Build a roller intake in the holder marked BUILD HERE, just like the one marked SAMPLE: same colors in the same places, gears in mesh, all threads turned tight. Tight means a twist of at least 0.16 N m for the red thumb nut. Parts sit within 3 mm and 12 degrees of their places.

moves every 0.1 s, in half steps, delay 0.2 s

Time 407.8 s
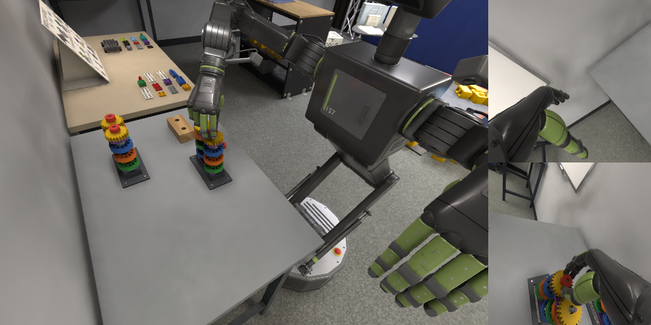C546 R486597371500600500480500402020t515528625i524564625m506563626r490540566l478539559e491549471 L555564278499600500584501554096t515512623i521394624m504394625r487393622l472396602e638558276

R502500501500582500500t502515496i499497498m500497497r500500497l501500497
R501498498500590500500i499495498m500495497
R500498500500598500500i499494499m500493498r500500497
R500498500500604500500t504511497i499494498r500500497l501500498
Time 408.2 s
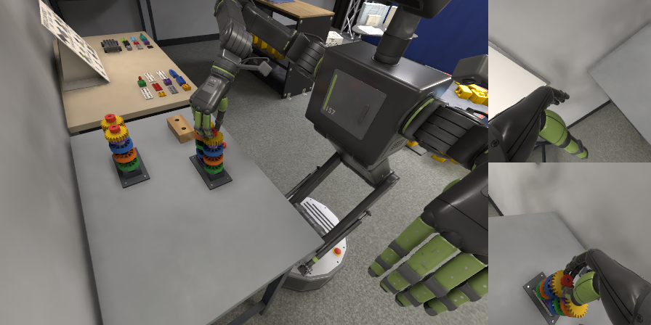C546 R486597371501600501434501425017t514531624i524563625m506563625r490540564l479539557e492543468 L556564278499600500584501554096t515512623i521394624m504394625r487393622l472396602e638558276

R500498500500606500500t506511497m500493498l500500498e512450397
R502498501500608500500t508511497r500500497l500500498
R502496501502608501500t510512497r500500497l500500498
R500498500503608499500
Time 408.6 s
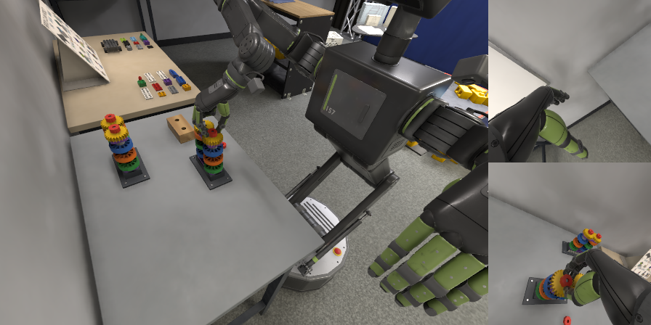C546 R486597371501600500400501493015t509531623i524562625m506561625r490540561l479539555e493533450 L555564278499600500584501554096t515512623i521394624m504394625r487393622l472396602e638558276

R501498498500590500500t511510498i498492498m500499500r500501498l500501498e520488421
R501498498500560500500e525480447
R501496498500542500500t509507499i498492498m500499500r500501498
R500498500499538497500r499501499l500501499
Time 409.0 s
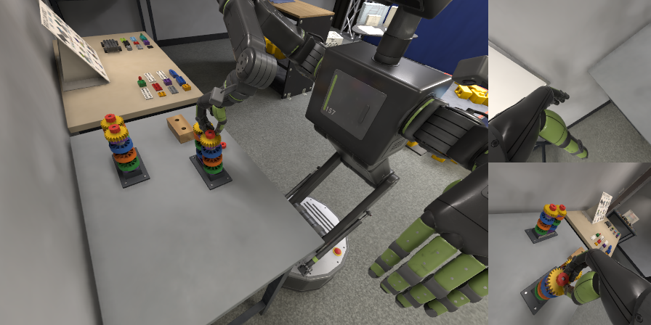C546 R486597371500600500419500559008t512536623i524562625m506556623r490541558l479540553e497530431 L556564278499600500584501554096t515512623i521394624m504394625r487393622l472396602e638558276

R498498499499536497500t509506498r499501499e506500475
R498498499498536499500t509506498i499493498r499501499l500501499
R497498498500554500500r500501499
R497498498498584499500t503508498i500495499m500498499r500501499
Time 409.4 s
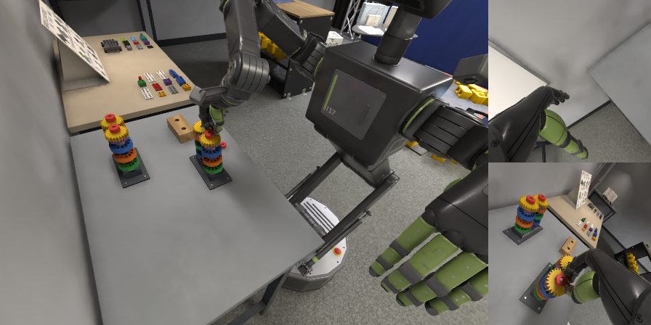C546 R486597372500600501439500579006t513537623i523560624m506555623r490542557l478541551e500528425 L556563278499600500584501554096t515512623i521394624m504394625r487393622l472396602e638558276

R497500498498602499500
R494500499498608499500e496524472
R494498501498580499500t506505499i499496499m500498500
R496500502498536499500
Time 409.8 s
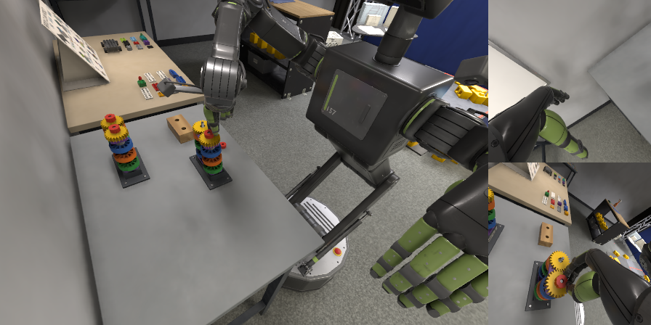C546 R487597371500600501498499600000t510542621i523557624m506554623r490543556l478542551e499532418 L556564278499600500584501554096t515512623i521394624m504394625r487393622l472396602e638558276

hold
Rt506502500i500497500m500496499
R499500502500500500500
hold
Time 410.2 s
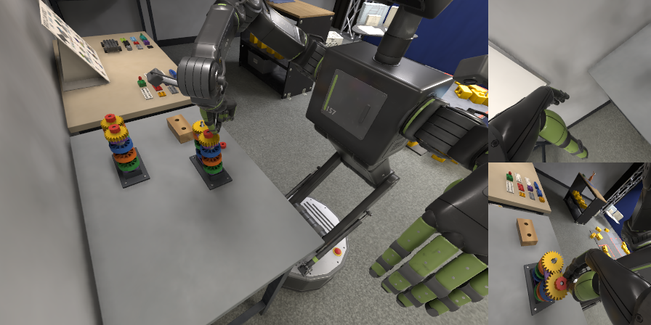C546 R486597372500600501524499597000t511544621i522555624m506555624r490543556l478542551e499534416 L556564278499600500584501554096t515512623i521394624m504394625r487393622l472396602e638558276

Rt505503499i500497499m499495498
R497500501
hold
R496500500498498499500t505502500i500498499m500497499r500500501
R494500499497496498500t505495501i500504500m500503500r500498502l500499501
R494502499498478496500t504485503i501511501m500511501r500498506l501498505
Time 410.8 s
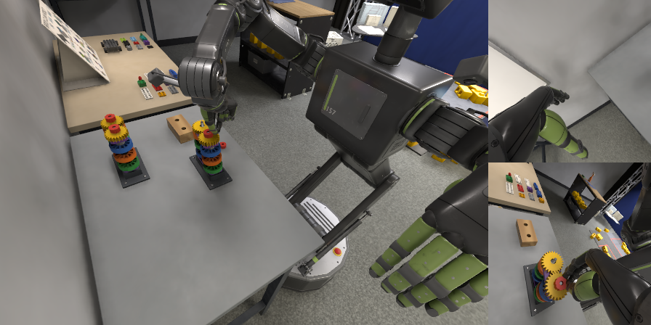C546 R487597372499600502524499597000t511544621i523554624m506554624r490543556l478542551e499533416 L556564278499600500584501554096t515512623i521394624m504394625r487393622l472396602e638558276

R496502500499446497500t504481503i500514501m500513501l501497506
R496500500498418499500t505478504l501499507
R497500498498402499500t506478504r500500502e504476528
R498500496498394499500t508481503m500502500r500500502
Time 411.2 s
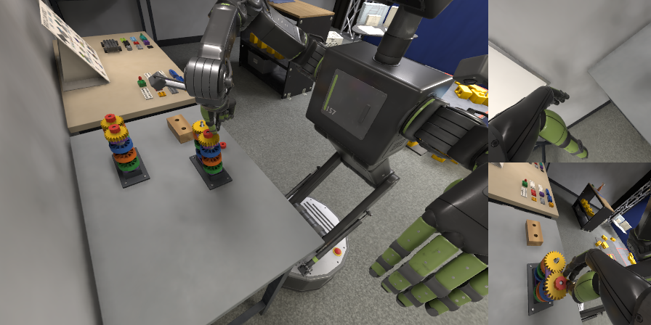C546 R486597372500600501504499600007t510541621i524563625m506563625r490540561l479539555e499533417 L556564278499600500584501554096t515512623i521394624m504394625r487393622l472396602e638558276

R500500500499392497500t504494501r500500502l500500501
R501498503498392499500t500503500r500500502e492486566
R501498503500392500500t498507500r500500502
R501496503500394500500r500500502
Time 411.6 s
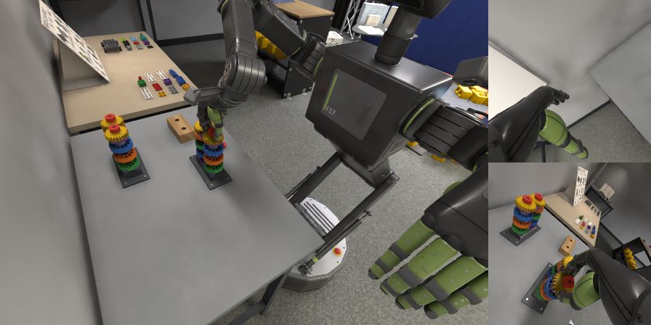C546 R485597371501600500433500574035t517518625i523569625m506568625r490541564l479539559e499528426 L555564278499600500584500554096t515512623i521394624m504394625r487393622l472396602e638558276

R501498503500394500500e485514597
R502498501498392499500
R502500501498392499500
R501500503498396499500
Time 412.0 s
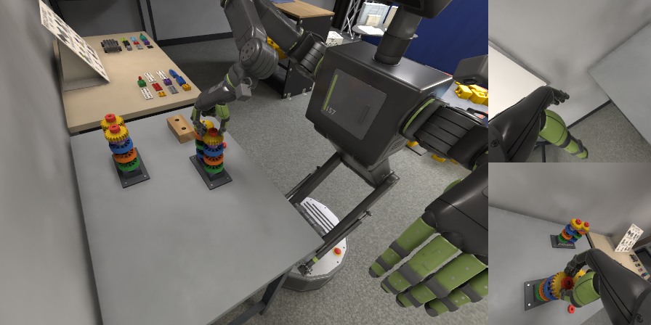C546 R485597371501600501400501501029t516524625i523569625m506569625r490540566l478539559e496529444 L556564278499600500584501554096t515512623i521394624m504394625r487393622l472396602e638558276

R501498503498402499500e495548581
R499498502498408499500
R499500502498412499500
R499500502498416499500
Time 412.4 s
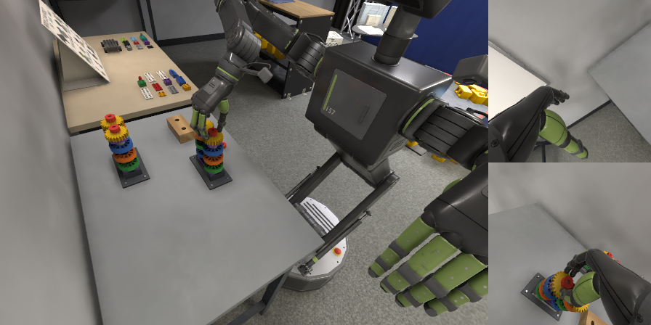C546 R486597371501600501429501429029t515525625i523569625m506569625r490540566l478539559e493539465 L555564278499600500584501554096t515512623i521394624m504394625r487393622l472396602e638558276

R499498502498438499500e488544512
R499498502498470499500
hold
hold
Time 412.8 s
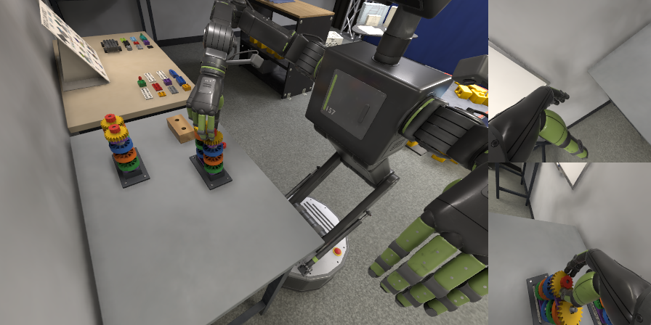C546 R485597371500600501481501402029t515525625i523569625m506569625r490540566l478539559e491549471 L555564278499600500584501554096t515512623i521394624m504394625r487393622l472396602e638558276

hold
hold
R501498503500504500500t500506499i500496500m500496500
R501498503500506500500
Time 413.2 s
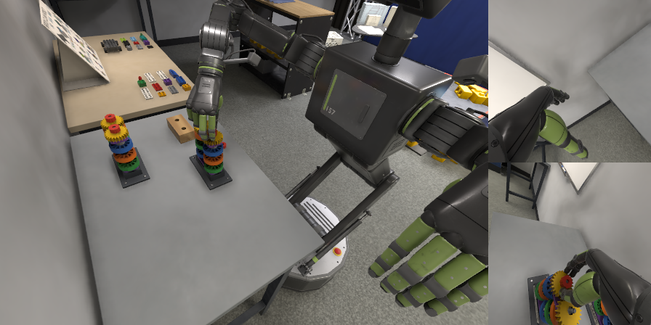C546 R485597371500600500484500401029t515525625i523569625m506569625r490540566l478539559e491550471 L556564278499600500584501554096t515512623i521394624m504394625r487393622l472396602e638558276

R502498501500508500500t500505500i500496500m500495500
R502498501500516500500t500504500i500495500m500495500
R502498501500542500500t500498500
R502500504500570500500i500501500m500495500
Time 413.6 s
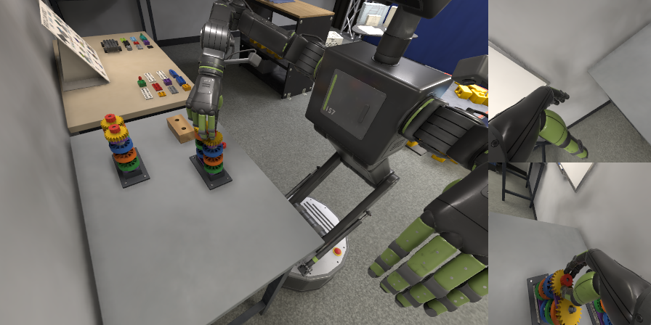C546 R485597371501600500480500402021t515529624i524565625m506565625r490540566l478539559e491549471 L555564278499600500584501554096t515512623i521394624m504394625r487393622l472396602e638558276

R503498502500586500500t501506498i500499499m500499499
R502498501500592500500t502513497i499498499m500499499r500500498l500500498
R502498501500598500500t502517496i499494499m500496498r500500497l501500497
R502498501500604500500t502514497i499493498e508446406
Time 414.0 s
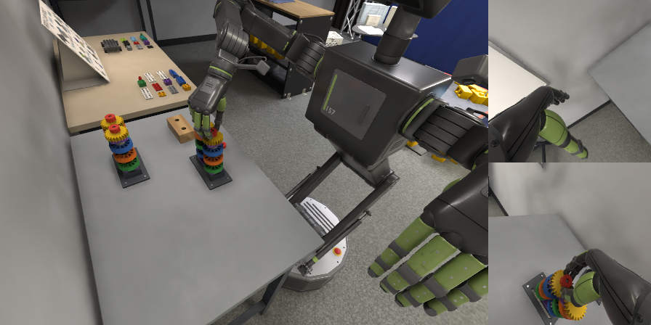C546 R485597371501600500438501421020t515527624i524564625m506562626r490540566l478539559e492544467 L555564278499600500584501554096t515512623i521394624m504394625r487393622l472396602e638558276

R500496500502606501500t504511497m500495498r500500497l501501497
R500496500502608501500r500500497
R500496500500608500500t509511497l500500498e516474397
R502498501501608498500t510510498r500500497l500500498
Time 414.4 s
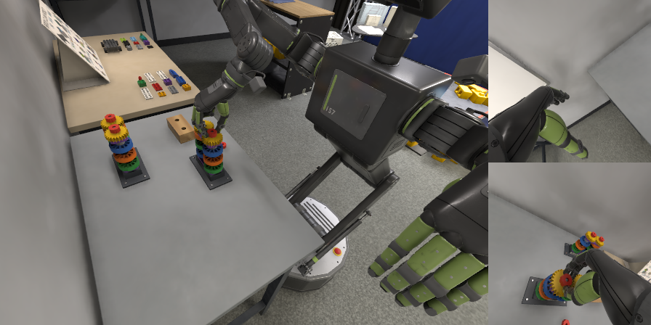C546 R485597371501600500401501486015t510532623i524563625m506561625r490540563l479539556e493533449 L556564278499600500584501554096t515512623i521394624m504394625r487393622l472396602e638558276

R502498501503608499500t506510498m500499500l500500498e528480409
R501496498500608500500i499495499r500501497l500501498e529486419
R499496497500608500500t505508498m500499500l500501498
R498498499501606498500t506508498i499495499m500498500r500501498
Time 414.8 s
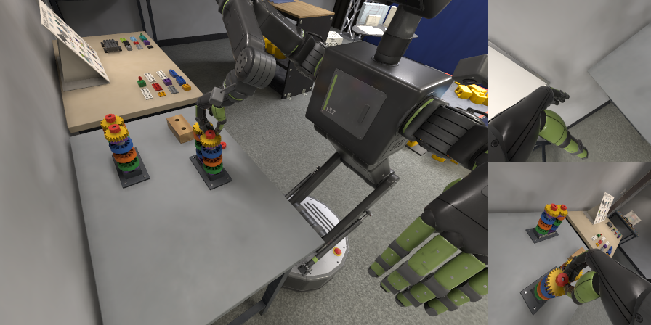C546 R486598372501600501421500562007t511536623i523560624m506557623r490540559l479540554e498529429 L556564278499600500584501554096t515512623i521394624m504394625r487393622l472396602e638558276

R497498501498606499500r500501498l500501499e500522458
R497498501498606499500i500496500l500501499
R496496500500576500500t507504499m500498499r499501499
R496498500501534498500t507503500r499502499
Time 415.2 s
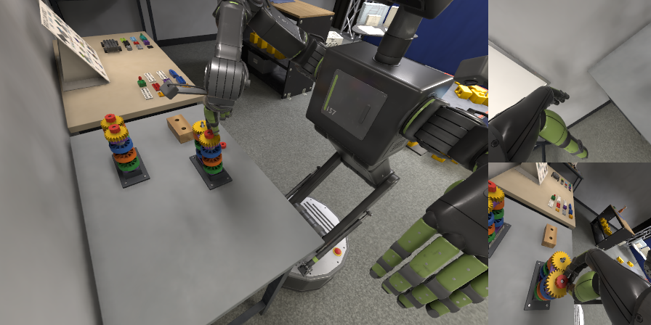C546 R486597371500600501490499599000t509542621i523557624m506555623r490541557l478541552e500532418 L556564278499600500584501554096t515512623i521394624m504394625r487393622l472396602e638558276

R497500501498508499500i500497499m500497499
R497500501t506503500m500496499r500501500
hold
R499500502500500500500i499497499
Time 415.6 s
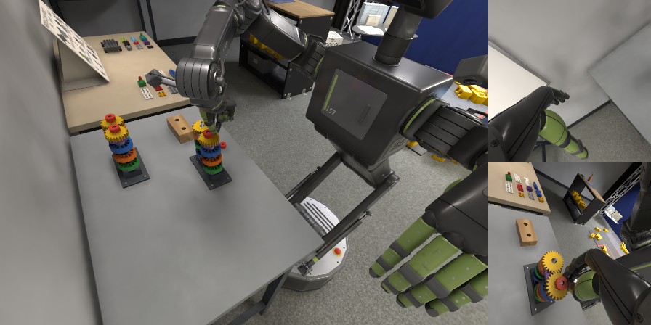C546 R486597371500600502524499597000t510545620i523556624m506556624r490543556l478542551e499534416 L556564278499600500584501554096t515512623i521394624m504394625r487393622l472396602e638558276

Ri499496499
Rm499495499
Rt506503499
Rt506504499
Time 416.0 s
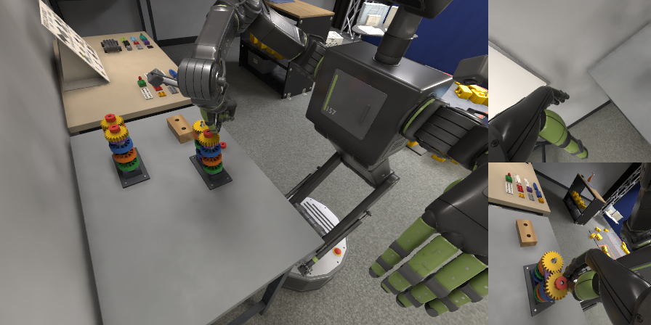C546 R486597372499600502524498597000t510545621i523555624m507556624r490543556l478542551e499534416 L556564278499600500584501554096t515512623i521394624m504394625r487393622l472396602e638558276

R497500501497498498500t506502500i500498499m500497498r500500501l500500501
R494500499497494498500t505493502i500504500m500504499r500499502
R494500499497474498500t505484503i501511501m500511500r500499505l501499504
R496500500497442498500t505480503i501513501m500512501r500498505l501498505
R496500500498416499500t506478504i500510501
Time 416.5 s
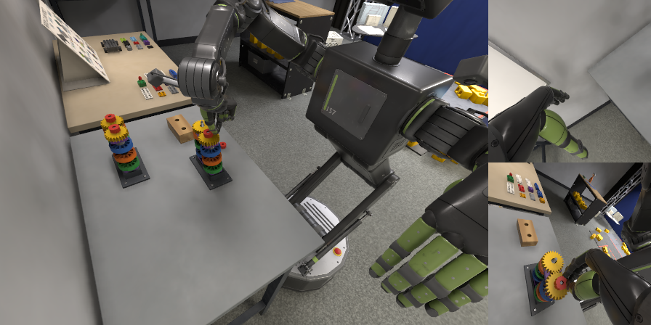C546 R486597372500600501522499598000t510545621i523556624m506556624r490543557l478542552e499534416 L556564278499600500584501554096t515512623i521394624m504394625r487393622l472396602e638558276

R496500495498400499500t507477504r500500502e511470523
R498500496499394497500t508481503r500500502l500500502e517456534
R502500501501392498500t503495501r500500502
R502498504500392500500t499504500r500500502l500500502e496480568
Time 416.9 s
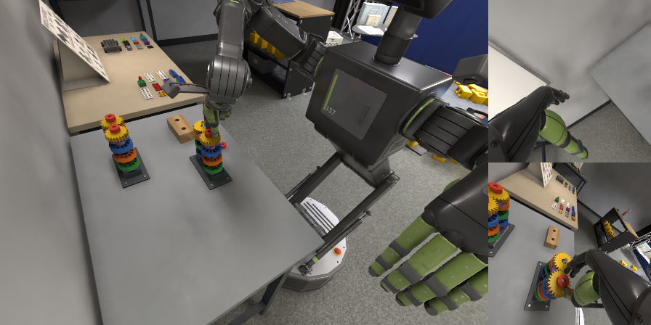C546 R485597371500600500466500594028t514525624i524568626m506568625r490541562l478540556e500530420 L556564278499600500584501554096t515512623i521394624m504394625r487393622l472396602e638558276

R501498506498392499500t498507499r500500502e483502581
R501498503498394499500
R501498503500394500500r500499501
R502498501499392502500t499501500r500499501l501499501
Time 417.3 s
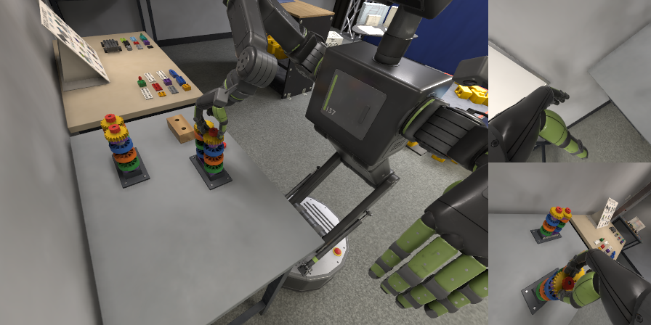C546 R485597371501600501408500539031t516522625i523568626m506568625r490541564l478540558e499526434 L556564278499600500584501554096t515512623i521394624m504394625r487393622l472396602e638558276

R502498501498392499500t499501500
R501498503498398499500e491548595
R500500504498404499500
R501498503498410499500
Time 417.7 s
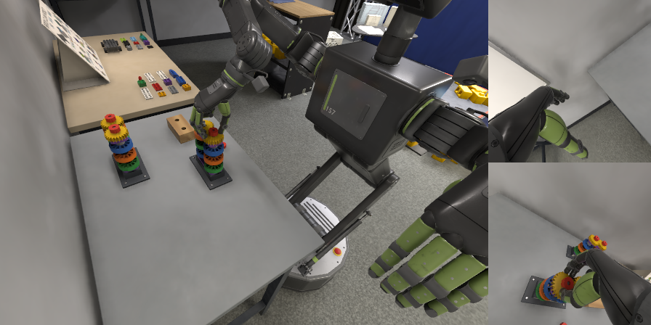C546 R486597371501600501409501459029t515524624i523568626m506568625r490540566l479539559e494533456 L556564278499600500584501554096t515512623i521394624m504394625r487393622l472396602e638558276

R499498502498414499500
R499498502500418500500
R499498502498438499500e487546510
R499498502498470499500
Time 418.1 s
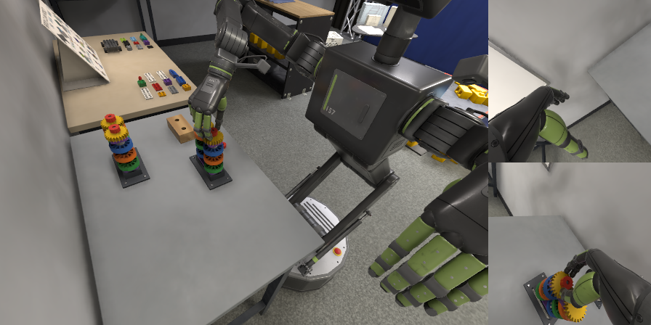C546 R486597371500600501457501410028t515525624i523568626m506568625r490540566l479539560e493544470 L556564278499600500584501554096t515512623i521394624m504394625r487393622l472396602e638558276

R499500502
hold
R502498501500500500500
hold
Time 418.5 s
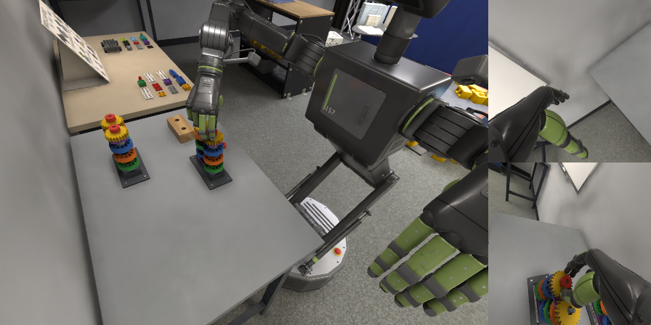C546 R485597371500600500484500401028t515525624i523568626m506568625r490540566l479539560e491550471 L555564278499600500584501554096t515512623i521394624m504394625r487393622l472396602e638558276

hold
R501498503500502500500t500505500i500495500m500495500
R502498504500506500500
R502498504500510500500t500505500i500494500m500495500
R502498501500516500500t500499500i500494500m500495500
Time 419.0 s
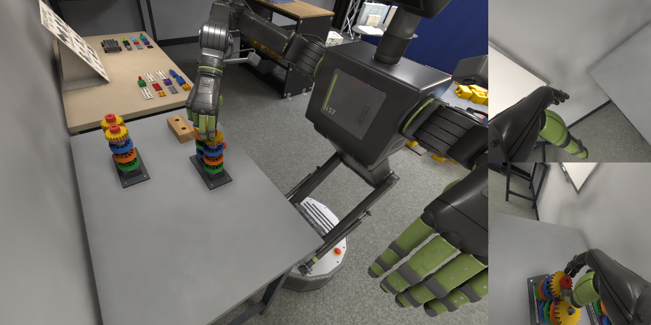C546 R485597371500600501484501401027t515525624i523568626m506567625r490540566l479539560e491549471 L555564278499600500584501554096t515512623i521394624m504394625r487393622l472396602e638558276

R502500501500540500500i500499500m500495500
R501500503500568500500m500495500
R503498502500584500500m500497500
R503496502500590500500t501507499i500495499m500499499e505450449
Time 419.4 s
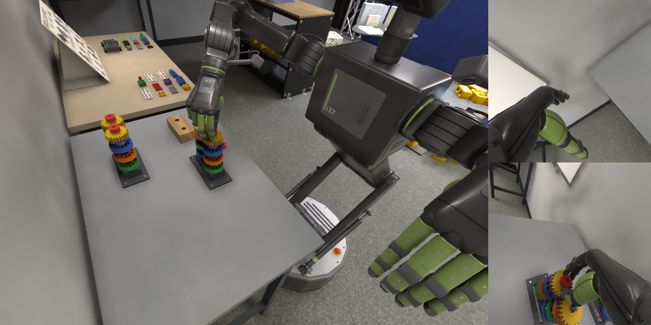C546 R485597371501600501467501406020t514526625i524562626m506561626r490540566l479539560e492547471 L555564278499600500584501554096t515512623i521394624m504394625r487393622l472396602e638558276

R502498501500596500500t502513497i499492498m500497498r500500497l500500498
R502498501500602500500t502516496i499491498m500496497l501500497
R502498501502606501500t503513497m500495498r500500497e512450397
R502498501502608501500t506513497m500494497r500500497l501501497
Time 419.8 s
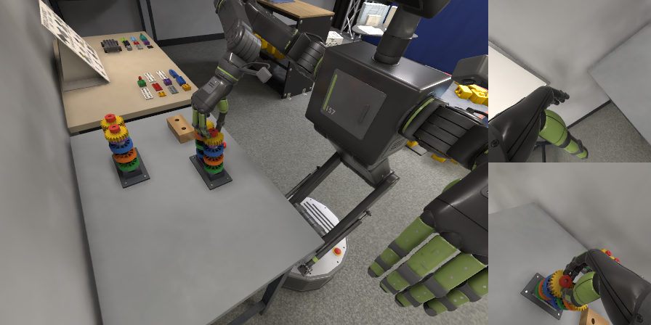C546 R485597371501600500416501446017t513528624i524561626m506559625r490540565l479539559e493538461 L556564278499600500584501554096t515512623i521394624m504394625r487393622l472396602e638558276

R502496501502608501500t509512497r500500497
R502498501502608501500t512512497i498492497l500500498e517486403
R503498499500588500500i498491497m500499500r500500497l500500498
R504496498501560498500t506509498m500499500l500500498e514492450
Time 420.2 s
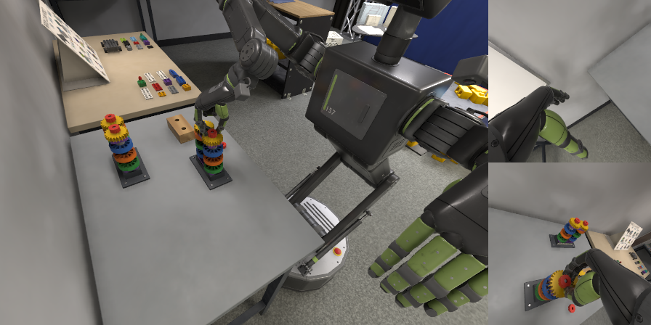C546 R485597372501600500403501524011t509532623i524560626m506555623r490540561l479540555e495530439 L556564278499600500584501554096t515512623i521394624m504394625r487393622l472396602e638558276

R501496498501542498500r500501497l500501498e519484462
R501496498500536500500l500501498
R501496498500536500500t506508498m500498500e510496476
R500498500498536499500i499492498r500501499l500501499
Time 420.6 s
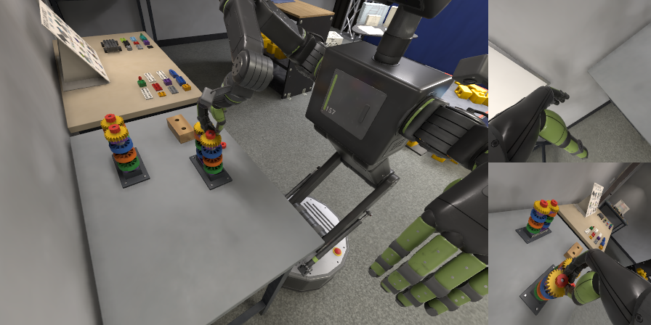C546 R486598372500600501427500568005t510536622i523558625m506553623r490540558l479540553e499528427 L556564278499600500584501554096t515512623i521394624m504394625r487393622l472396602e638558276

R500496500498554499500l500501499
R500496500498584499500i499492498r499501499
R499498497498602499500t507507499i499493498m500499500r499501499
R498498496498606499500m500498500e497524470
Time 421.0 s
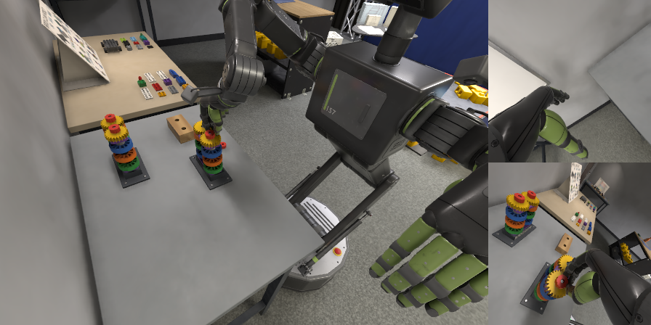C546 R486597372500600501452499588001t509538622i523557625m506552623r490541557l478541551e500528422 L556564278499600500584501554096t515512623i521394624m504394625r487393622l472396602e638558276

R497498498499578497500t507506499i499494498r500501499
R496498500499536497500m499496499
R494500501498510499500m499495498
Rt507504500i499495499
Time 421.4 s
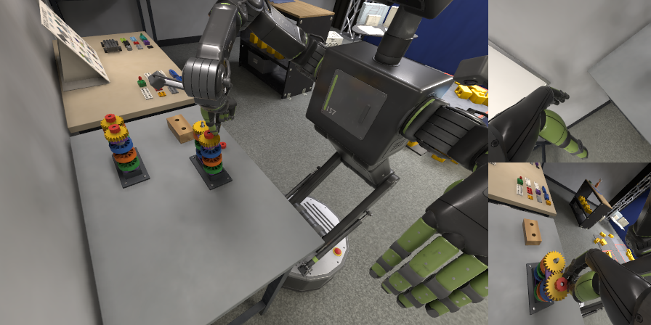C546 R487597371500600501520499598000t509543621i523553624m507553624r490542556l478542551e500533416 L556564278499600500584501554096t515512623i521394624m504394625r487393622l472396602e638558276

R499500502500500500500
hold
Rt507505499i499494498m500494498
hold
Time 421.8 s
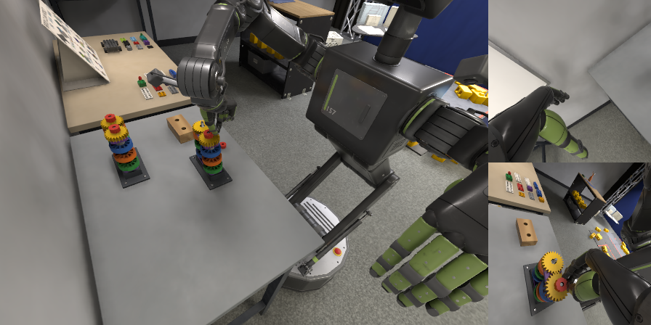C546 R487597372500600501524499597000t509542622i523552625m506553624r490543556l478542551e499533416 L556564278499600500584501554096t515512623i521394624m504394625r487393622l472396602e638558276

hold
R494500499498496499500t506504499i499496498m499495498r500500501
R493500496497488498500t505496501i500503500m500503500r500500503l500499501
R495502497497458498500t505487502i501513501m500512500r500498508l501498506
R496502500498428499500t505483503i501514501m500515501r500498506l501497506
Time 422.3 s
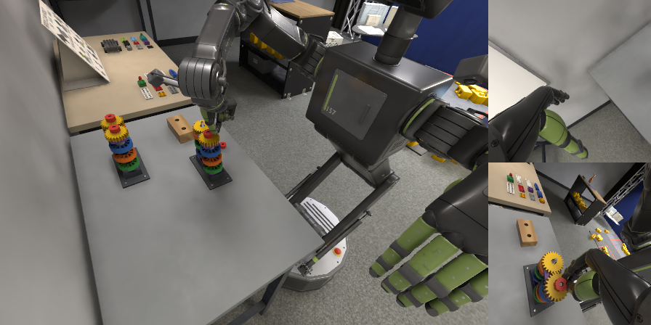C546 R486597372500600502522498598000t510542622i524552625m506553625r490543556l478542551e500533416 L556564278499600500584501554096t515512623i521394624m504394625r487393622l472396602e638558276

R496500500498408499500t506480503i500514500m500512500r500499503l501499507
R495500497498396499500t507480503i499507499m500506500r500500502e504474535
R497500498498390499500t508486502r500500502l500500502
R501498503501390498500t502497500r500499503l500500501
